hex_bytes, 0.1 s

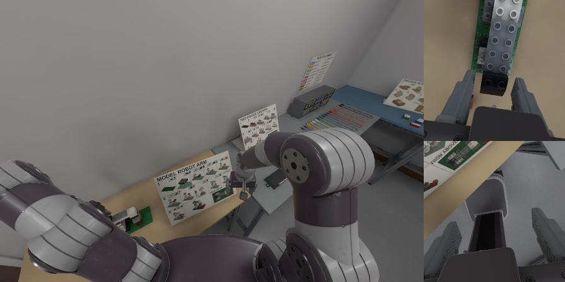R 124 604 303, 0 100 0, 100 0 1, 94. L -488 722 219, 15 98 9, 49 0 -87, 49. Base. Camera 871, 0 69 72, 100 0 0

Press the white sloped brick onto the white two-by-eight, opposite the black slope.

8008008008008008000008277EA76B800800800796800800800
